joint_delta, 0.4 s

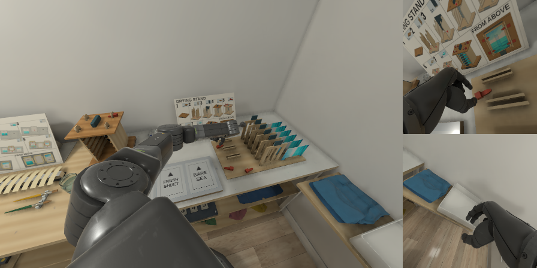R joints 110 66 -112 128 -123 86 -82, 416 -310 265, 0 0 -100, 83 -56 0, 34, tips 14 22 125, 23 71 125, 6 71 126, -10 40 66, -21 39 60. L joints 55 40 -66 66 30 -87 102, 554 419 60, 0 0 -100, -25 -97 0, 12, tips 14 -28 124, 15 -66 127, 6 -43 74, -10 -40 66, -22 -39 59. Torso joints 396. Base. Head 46 42. Camera 51 60 675, 52 53 -67, 72 -70 0

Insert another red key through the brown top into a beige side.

R500500500500500500500501t500500500i500500500m500500500r500500500l500500500 L489501494498490529490502t501501500i500499498r500500500l500500500 B500500500 E499500
